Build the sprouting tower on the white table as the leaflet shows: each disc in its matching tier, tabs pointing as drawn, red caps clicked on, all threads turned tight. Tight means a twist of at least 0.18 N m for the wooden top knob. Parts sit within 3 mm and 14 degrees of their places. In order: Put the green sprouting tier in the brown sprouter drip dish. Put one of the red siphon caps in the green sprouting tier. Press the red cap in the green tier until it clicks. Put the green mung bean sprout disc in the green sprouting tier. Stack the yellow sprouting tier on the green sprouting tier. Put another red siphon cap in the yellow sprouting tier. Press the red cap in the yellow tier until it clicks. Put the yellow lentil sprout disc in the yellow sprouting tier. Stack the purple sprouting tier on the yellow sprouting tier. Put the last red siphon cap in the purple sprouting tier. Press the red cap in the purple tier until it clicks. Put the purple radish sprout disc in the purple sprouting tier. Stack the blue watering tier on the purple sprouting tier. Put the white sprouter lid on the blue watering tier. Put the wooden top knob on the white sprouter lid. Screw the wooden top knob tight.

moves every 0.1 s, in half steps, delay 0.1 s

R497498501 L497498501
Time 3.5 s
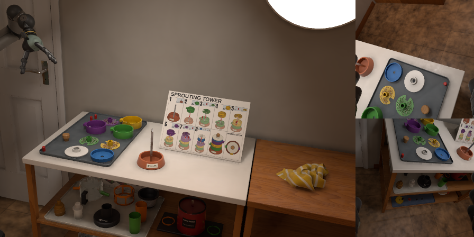C524 R298649584554551567584463461126t500425645i523574647m500574647r477574647e192646525 L349627682536569438409540492126t500576645i523426647m500426647r477426647e287612784

R498506499496494502500 L500508500503506499500
R501516494491482504500 L507522497508514498500
R508528491484470507500e553464501 L516540493512524496500
R514540488478460510500e569434506 L521556492517534494500
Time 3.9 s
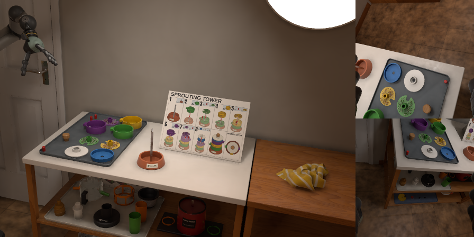C524 R298652583547555569588463470126t500425645i523574647m500574647r477574647e195644525 L350631682533571438409542500126t500576645i523426647m500426647r477426647e289612784

R514546485473454510500e576410508 L524566491520542491500
R512550484470450508500e579394517 L525572489521546489500
R509550485467450504500e579394528 L525574489520546486500
R509550485467448501500e584394543 L524574491517546482500
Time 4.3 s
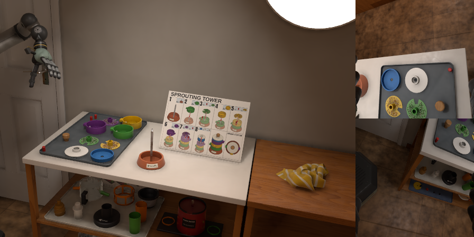C524 R301662579519571568594466509126t500425645i523574647m500574647r477574647e211627527 L356646679519578441417545534126t500576645i523426647m500426647r477426647e297612780

R509552485467448497500e579396554 L522572490517546480500
R509552485468448495500e571406561 L523572488515546479500
R509552482470450491500e562424560 L523572488512546479500
R509554482469450489500e556448554 L523574488509546477500
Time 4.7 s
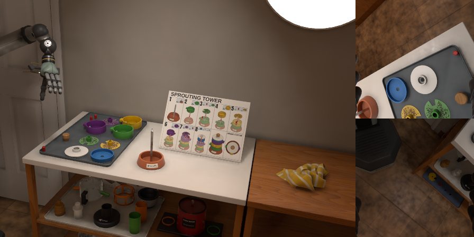C524 R303674576498585553581470551126t500425645i523574647m500574647r477574647e227605538 L362662677510583445442550564126t500576645i523426647m500426647r477426647e307614776

R508552484472450485500 L523572488507544476500
R506552485474448482500 L523574488505546475500
R505552487476450481500 L523568488503544476500
R505552487478450478500 L520564491502540478500
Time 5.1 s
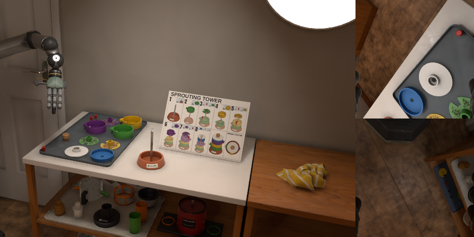C524 R306686572492594533552476582126t500425645i523574647m500574647r477574647e236598547 L368679675506584446476553581126t500576645i523426647m500426647r477426647e314620772

R506552485480450474500 L514552492500532481500
R505552484483448474500 L509536493498522487500
R505550484486450473500 L504516498498512492500
R505552484490450471500 L500506500
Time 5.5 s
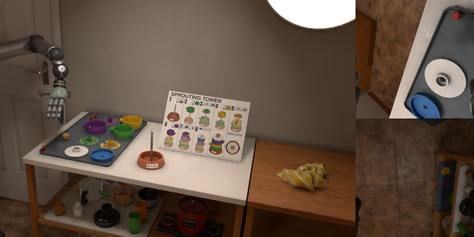C524 R308698569500598518512482598126t500425645i523574647m500574647r477574647e237598548 L371689673504583445500555583126t500576645i523426647m500426647r477426647e318624769

R505552484492450470500
R505554484495450469500
R506552482499450467500e468552460
R504552481502450469500e465560458
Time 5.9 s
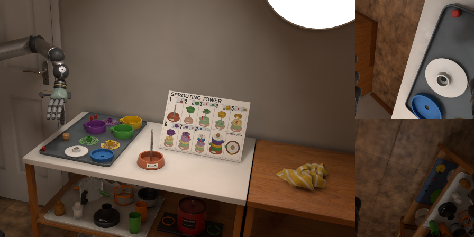C524 R310709565516597516472489595126t500425645i523574647m500574647r477574647e233603543 L372690673504583444501556583126t500576645i523426647m500426647r477426647e318624769

R504552481506450471500e466564463
R507552481509450470500e472568469
R507552481510450471500e478562478
R507548481512454472500e486564485 Le505506496
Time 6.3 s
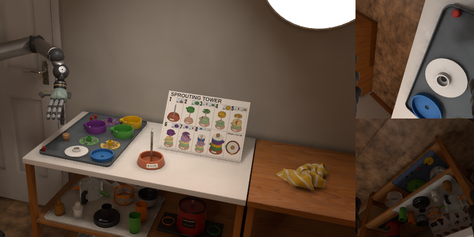C524 R313721561528591529437495578126t500425645i523574647m500574647r477574647e226616534 L372690673504583444501556583126t500576645i523426647m500426647r477426647e318624769

R505540484511462478500e493560489
R504528489509472485500
R500516496505484491500
hold
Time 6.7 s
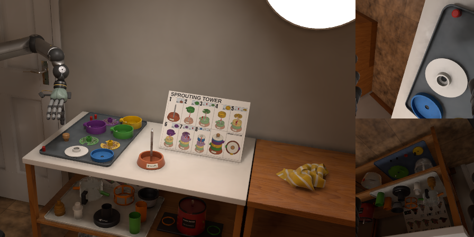C524 R314729558531585544419500559126t500425645i523574647m500574647r477574647e224627532 L372690673504583444501556583126t500576645i523426647m500426647r477426647e318624769

hold
hold
hold
hold
hold
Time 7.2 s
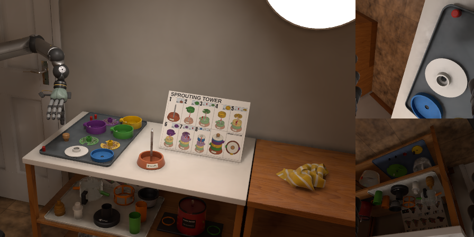C524 R314729558531584544419500558126t500425645i523574647m500574647r477574647e224628532 L372690673504583444501556583126t500576645i523426647m500426647r477426647e318624769

L494496499
R496498500
L496496500
hold
R497498501
R497496501 L497496501
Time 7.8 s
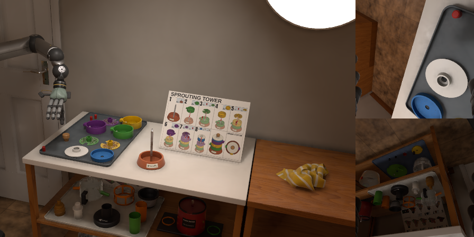C524 R314729558531584544419500558126t500425645i523574647m500574647r477574647e224628532 L371689673504583444501556583126t500576645i523426647m500426647r477426647e318624770

R497490501e503494502 L497490501e505498496
R498478499e503482502 L496478500e505486496
R498466499e505470503 L496466500e505472496
R497456501e505458503 L496456500e505462496
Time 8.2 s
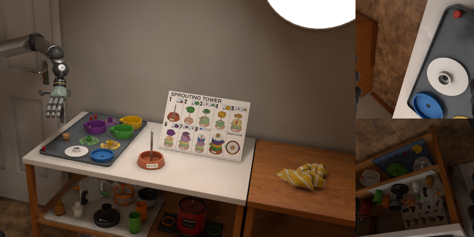C524 R314726558531584544419500558126t500425645i523574647m500574647r477574647e224626532 L371686673504583444501556583126t500576645i523426647m500426647r477426647e318622770

R497448501e503452502 L497446501e505458496
R497440501e500448500 L496438502e505458496
R497442501e502450501 L497440501e505460496
R497452498e503456502 L496452500e505462496
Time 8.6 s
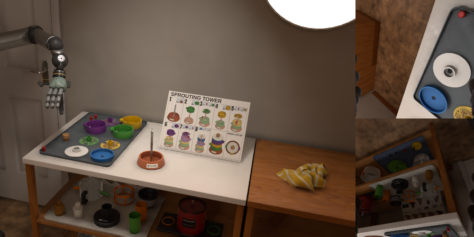C524 R314714559531584544419500558126t500425645i523574647m500574647r477574647e224615532 L371674673504583444501556583126t500576645i523426647m500426647r477426647e318612770

R497454498e503458502 L496456500e505462496
R498454499e503458502 L498454499e505460496
R497458501e503460502 L497456501e505464496
R497460501e503462502 L496458500e505468496
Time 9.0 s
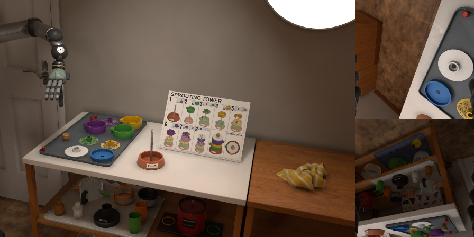C524 R314704558531584544419500558126t500425645i523574647m500574647r477574647e224606532 L371665673504583444501556583126t500576645i523426647m500426647r477426647e318602769

R497462501e503466502 L496462500e505472496
R497464501e503468502 L495466501e505472496
R496464500e503466502 L497462501e505470496
R497460498e503464502 L497460501e505468496
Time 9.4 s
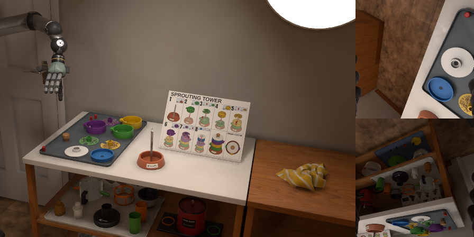C524 R314696559531584544419500558126t500425645i523574647m500574647r477574647e224598532 L371657673504583444501556583126t500576645i523426647m500426647r477426647e318594770

R497464498e505466503 L496464500e505468496
R498472499e508470502 L496470500e505468496
R497486501 Le505484496
hold
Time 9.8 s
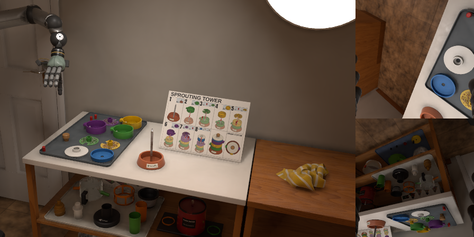C524 R314690558531584544419500558126t500425645i523574647m500574647r477574647e224590532 L371650673504583444501556583126t500576645i523426647m500426647r477426647e318586770

hold
hold
hold
hold
B501499501
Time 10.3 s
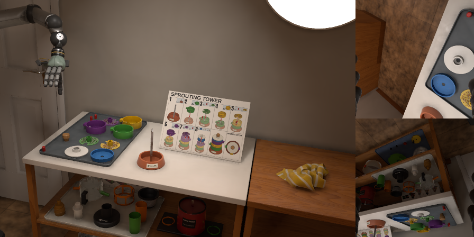C524 R314690558531584544419500558126t500425645i523574647m500574647r477574647e224589532 L371651673504583444501556583126t500576645i523426647m500426647r477426647e318585770

L497496501 B505497504
B509495509
B513492513
B517489517
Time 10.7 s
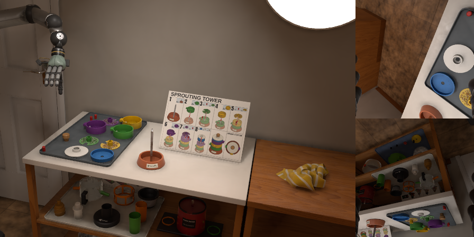C524 R317690558531584544418500557126t500425645i523574647m500574647r477574647e227589530 L372650673505583444499556583126t500576645i523426647m500426647r477426647e317585769

B522486521
B526484525
B530482529
B533481532
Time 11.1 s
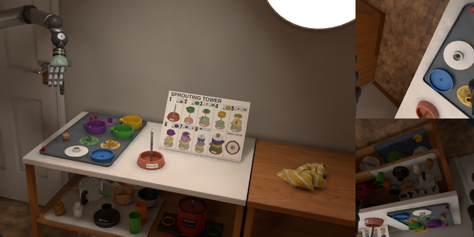C524 R328690554528584546414500551126t500425645i523574647m500574647r477574647e239589521 L375650673509583445494556583126t500576645i523426647m500426647r477426647e315586765

B537479535
B541476539
B545474543
B546473545
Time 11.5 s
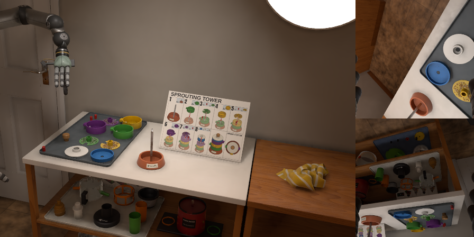C524 R348690550522584549409500541126t500425645i523574647m500574647r477574647e261589508 L381650674515583446485556582126t500576645i523426647m500426647r477426647e311585758

B549472547
B552471549
B555469552
B557468554
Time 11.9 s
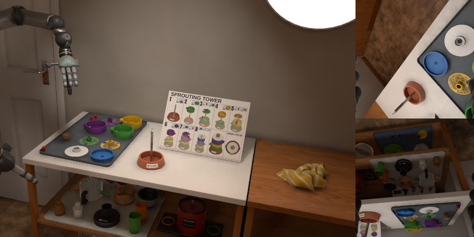C524 R373690548515584552404500527126t500425645i523574647m500574647r477574647e293589495 L388650675523583449473556579126t500576645i523426647m500426647r477426647e307585749

B559467556
B560466557
B561465559
B561466559
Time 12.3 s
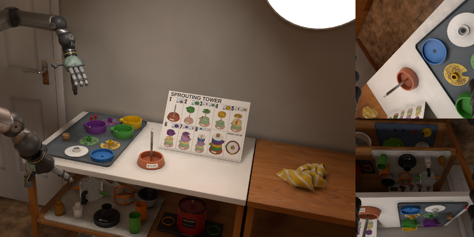C524 R403690550506584554401500511126t500425645i523574647m500574647r477574647e332589484 L397650678531583454460556573126t500576645i523426647m500426647r477426647e303585738

B562465559
B562465558
B561466558
B562466559
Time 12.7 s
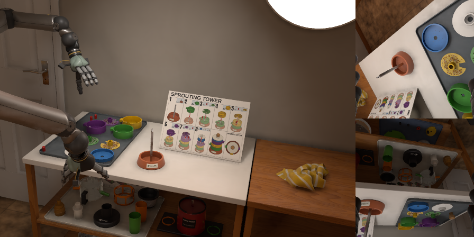C524 R433690557496584554400500493126t500425645i523574647m500574647r477574647e375589480 L405650682539583460448556565126t500576645i523426647m500426647r477426647e302585725

B561466558
B559467556
B558467556
B555469553
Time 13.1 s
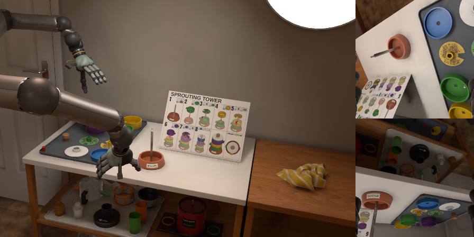C524 R461690570487584552403500476126t500425645i523574647m500574647r477574647e418589484 L412650688545583467437556555126t500576645i523426647m500426647r477426647e303585712

B553470551
B551471549
B548472546
B547473544
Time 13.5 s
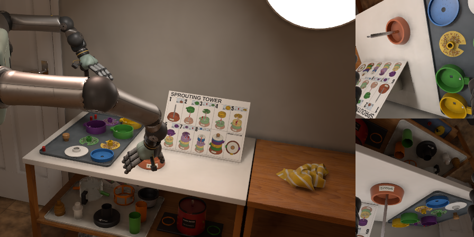C524 R483690585479584550408500461126t500425645i523574647m500574647r477574647e454589494 L416650694549583474430556545126t500576645i523426647m500426647r477426647e305585701

B543475541
B539477538
B536479535
B533481532
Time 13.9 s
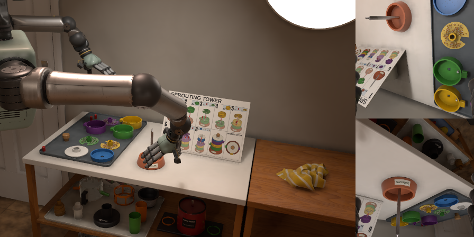C524 R500690599473584547413500451126t500425645i523574647m500574647r477574647e482589506 L420650700552583480425556536126t500576645i523426647m500426647r477426647e309585693

B528483528
B524485523
B520488519
B516490515
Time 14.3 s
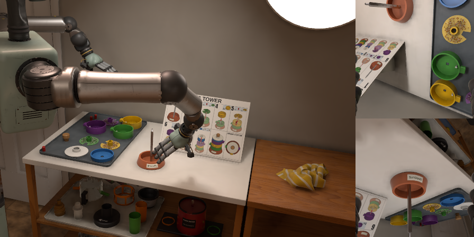C524 R509690610470584545417500444126t500425645i523574647m500574647r477574647e501589516 L422650704554583485422556530126t500576645i523426647m500426647r477426647e312585687

B511493511
B507496507
hold
hold
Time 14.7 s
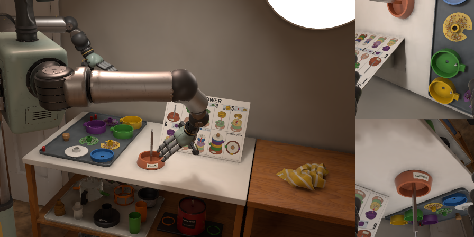C524 R512690614468584544419500441126t500425645i523574647m500574647r477574647e508589520 L422650705554583486422556527126t500576645i523426647m500426647r477426647e313585685

hold
hold
hold
R510500503 L504514500505508503500t500498500i500502500m500502500r500502500
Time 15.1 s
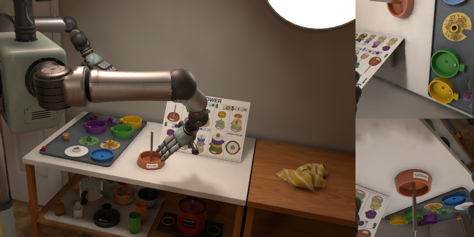C524 R512690614469584544419500441126t500425645i523574647m500574647r477574647e508589521 L422650705554583486422556527126t500576645i523426647m500426647r477426647e313585685

R515500506502498501500 L509532508512518507500t500495500i500505500m500505500r500505500
L514552515520528510500t500495502i500503501m500503501r500503501
R503500499 L515564521526534511500t500499500i500501500m500501500r500501500
L518572520530538509500t500499500i500501500m500501500r500501500
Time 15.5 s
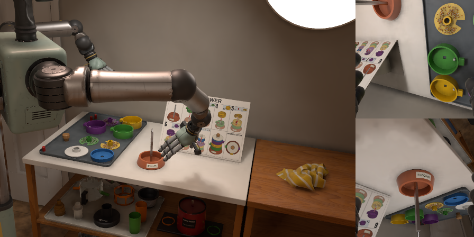C524 R514690615468584544419500441126t500425645i523574647m500574647r477574647e508590522 L424659708548587487425548545124t500572646i523430647m500430647r477430647e319594689

L518572520531540507500t500492502i500505501m500505501r500505501
L518574520532542505500t500501499i500500499m500500499r500500499
R499498497 L518574520534540502500t500498500i500501500m500501500r500501500
L517578522534540497500t500493502i500504501m500504501r500504501
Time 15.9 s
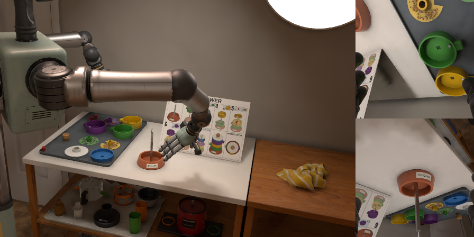C524 R514690615468584544419500441126t500425645i523574647m500574647r477574647e508590522 L428676714541591494442531575119t500569646i523432647m500432647r477432647e329607692

L518576525534540494500t500501499i500499500m500499500r500499500
L517576522533540492500
L517578522531540488500
L515580521527538486500i500499499m500499499r500499499
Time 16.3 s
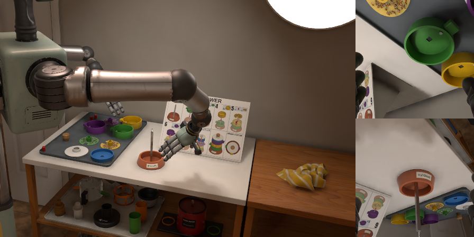C524 R514690615468584544419500441126t500425645i523574647m500574647r477574647e508590522 L432693719545589503468512594119t500569646i523432647m500432647r477432647e332614691

L513578517524532487500
L507564511515520490500
L502546504508510495500
L500522500
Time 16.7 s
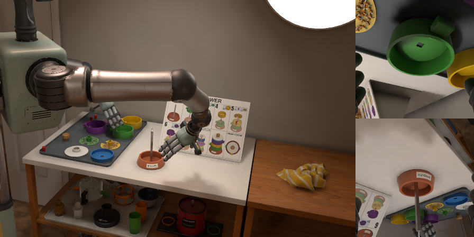C524 R514690615468584544419500441126t500425645i523574647m500574647r477574647e508590522 L435709723552585505488501599121t500570645i523431647m500431646r477431646e333620690

hold
L499496497
hold
L501498498
